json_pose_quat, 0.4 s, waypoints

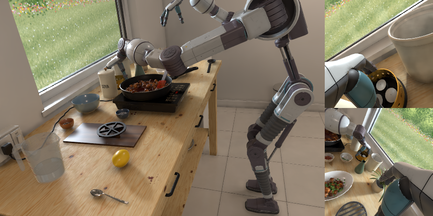R 681 -366 1215, 0 -1 -100, 82 57 -1, 119, tips 21 -14 152, 30 130 154, 6 130 155. L 968 82 937, -1 -1 -100, -100 -9 1, 119, tips 21 11 153, 30 -134 152, 6 -129 155. Base. Camera 122 1514 1461, 32 -84 -43, -95 -31 -10
{"right": {"position": [0.681, -0.366, 1.215], "rotation": [0.000, -0.461, -0.887, 0.003], "gripper": 0.119, "thumb": [0.021, -0.014, 0.152], "index": [0.030, 0.130, 0.154], "middle": [0.006, 0.130, 0.155]}, "left": {"position": [0.968, 0.082, 0.937], "rotation": [0.006, 0.737, -0.675, 0.001], "gripper": 0.119, "thumb": [0.021, 0.011, 0.153], "index": [0.030, -0.134, 0.152], "middle": [0.006, -0.129, 0.155]}, "base": [0.000, 0.000, 0.000]}

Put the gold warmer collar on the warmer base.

{"right": {"position": [0.681, -0.366, 1.214], "rotation": [0.001, -0.461, -0.887, 0.002]}, "left": {"position": [0.967, 0.082, 0.934], "rotation": [0.007, 0.738, -0.675, 0.001], "gripper": 0.106, "thumb": [0.021, -0.009, 0.156], "index": [0.028, -0.123, 0.155], "middle": [0.008, -0.115, 0.156]}}
